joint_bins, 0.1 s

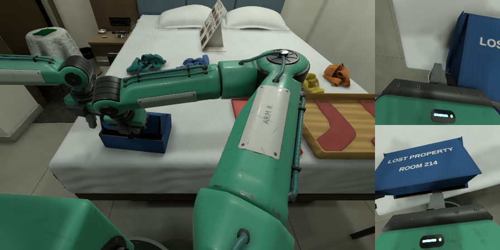R joints 97 26 -99 123 72 -85 102, 490 -44 821, 35 -1 -94, -5 -100 0, 0. L joints 95 33 -98 109 92 -92 73, 519 128 805, -3 15 -99, -6 -99 -15, 0. Torso joints 464. Base. Camera 99 -236 1262, 70 3 -72, 6 -100 2

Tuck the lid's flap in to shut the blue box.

128 128 128 128 128 128 128 1 128 128 128 128 128 128 128 0 128 128 128 128
